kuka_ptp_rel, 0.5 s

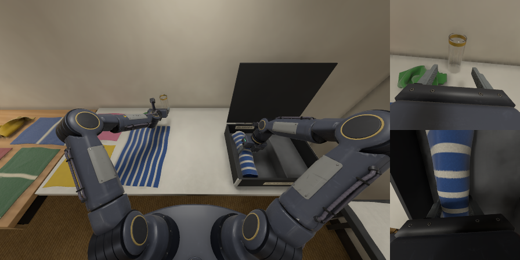R joints 26 31 14 103 -21 47 0, 445 -285 44, 0 21 -98, 0 -98 -21, 56. L joints 18 52 21 85 -155 27 122, 741 228 113, 91 0 -42, 0 -100 0, 84. Torso joints 496. Base. Head 0 49. Camera 52 0 687, 66 0 -75, 0 -100 0

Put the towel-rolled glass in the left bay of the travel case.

R: PTP_REL {A1 -1.46, A2 1.50, A3 -0.55, A4 0.82, A5 -0.86, A6 -2.06, A7 2.01}
R: GRIP(52.2)
L: PTP_REL {A1 -0.06, A2 0.05, A3 -0.06, A4 -0.12, A5 0.09, A6 -0.08, A7 -0.06}
